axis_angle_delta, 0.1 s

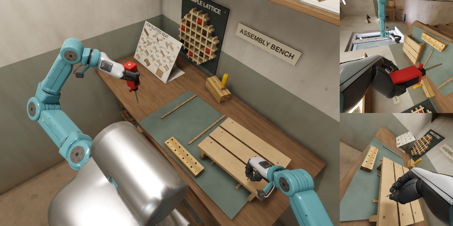R 462 -193 208, 0 0 -100, 57 82 0, 0, tips 15 37 125, 24 52 125, 7 52 125. L 379 378 452, 79 6 -61, -7 100 0, 36, tips 15 -21 124, 24 -72 126, 6 -71 125. Base. Camera 21 -173 959, 47 44 -77, 68 -73 0

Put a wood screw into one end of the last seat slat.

right position: 1.3 -3.9 -1.0; rotation: 0.00 0.00 -1.00 0.5; thumb: 0.0 0.3 -0.1; index: -0.1 -0.1 0.0; middle: 0.0 -0.2 -0.1
left position: 0.0 0.0 0.1; gripper: 2.0; thumb: 0.4 -3.6 -1.3; index: -0.2 2.1 -0.6; middle: -0.1 1.8 -0.7
base: 0.0 0.0 0.0
